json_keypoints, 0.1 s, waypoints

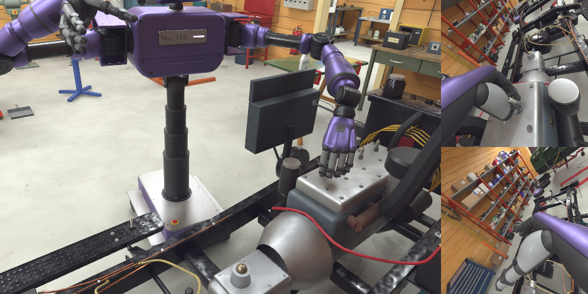R 623 -459 1492, 85 45 -27, 43 -89 -14, 168, tips 26 -19 216, 37 182 218, 7 183 219, -22 184 213, -49 181 180. L 909 361 899, -1 1 -100, -67 74 1, 11, tips 25 -63 217, 37 -101 219, 7 -100 219, -22 -95 213, -48 -98 191. Camera 1799 -674 1677, -77 43 -47, 46 88 5
{"right": {"points": [520.6, -513.5, 1524.5, 582.1, -375.3, 1505.5, 663.1, -542.9, 1479.0], "thumb": [26.3, -18.5, 216.2], "index": [36.8, 182.4, 218.3], "middle": [7.0, 183.1, 219.3], "ring": [-21.9, 183.8, 212.8], "little": [-49.1, 180.7, 180.0]}, "left": {"points": [910.7, 359.9, 1019.1, 898.8, 372.4, 899.3, 919.9, 349.3, 898.9], "thumb": [25.0, -63.0, 217.4], "index": [36.8, -100.8, 219.2], "middle": [6.9, -100.2, 219.3], "ring": [-22.1, -95.3, 212.7], "little": [-48.0, -98.5, 191.2]}}

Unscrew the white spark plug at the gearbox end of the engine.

{"right": {"points": [521.7, -514.6, 1524.3, 583.2, -376.4, 1505.5, 664.1, -543.9, 1478.8], "thumb": [26.1, -18.5, 216.2], "index": [36.9, 182.3, 218.3], "middle": [6.9, 183.1, 219.3], "ring": [-22.0, 183.8, 212.8]}, "left": {"points": [910.6, 358.4, 1020.8, 902.8, 365.4, 900.9, 917.6, 352.0, 900.8], "thumb": [28.9, -85.8, 210.5], "index": [35.9, -89.0, 215.2], "middle": [7.4, -94.4, 216.8], "little": [-48.0, -98.4, 191.2]}}
